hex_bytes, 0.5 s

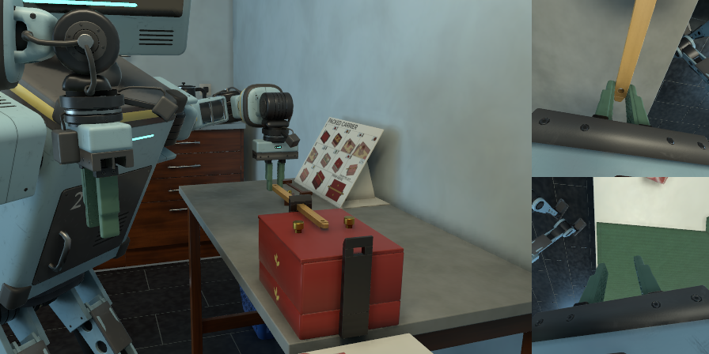R -196 188 582, 1 100 0, 59 -1 -81, 41. L 25 314 1287, -1 100 1, -96 0 -28, 17. Base. Camera 479, 0 22 98, 100 -1 0

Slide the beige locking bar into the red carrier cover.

800800800800800800A19AA98017F280E7E380EFFE800800800
